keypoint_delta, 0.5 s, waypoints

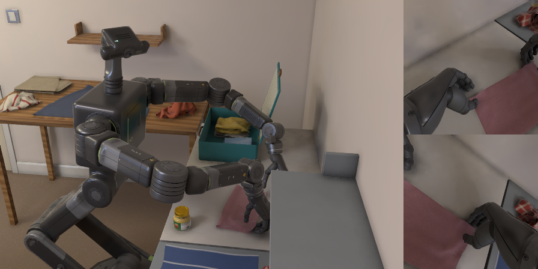R 171 924 1205, -38 91 16, 88 41 -24, 28, tips 15 25 124, 21 68 125, 4 69 125, -13 69 122, -27 71 109. L 257 920 1412, -51 81 -28, -82 -37 44, 27, tips 15 -26 124, 21 -68 125, 4 -68 125, -13 -68 123, -28 -70 109. Base. Camera 951, 0 44 90, 100 0 0

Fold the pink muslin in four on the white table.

R513494501527520483540507477t500500500i500501500m500500500r500500500l500500500 L499486486522519508518511515t500500500i500500500m500500500r501500499l500501500 B500500500
